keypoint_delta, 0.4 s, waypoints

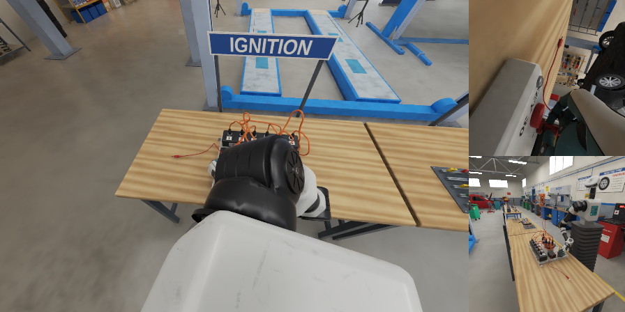R -63 692 427, 37 48 79, -90 -1 43, 0, tips 15 38 104, 18 60 108, 6 45 62, -10 43 56, -22 42 51. Base. Head -73 55. Camera 736, 0 82 57, 100 0 0

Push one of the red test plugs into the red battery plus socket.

R503509497501501499501502499t507525478i509466470m500500500r500500500l501499501 B500500500
